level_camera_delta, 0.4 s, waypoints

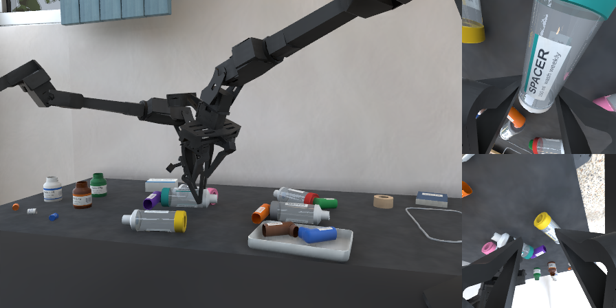R -61 132 734, -29 92 26, -53 7 -85, 45. L -70 217 878, 24 95 -20, 3 20 98, 41. Camera 1060, 0 12 99, 100 -1 0

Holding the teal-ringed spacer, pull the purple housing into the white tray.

R500499500 L503463496499445501490
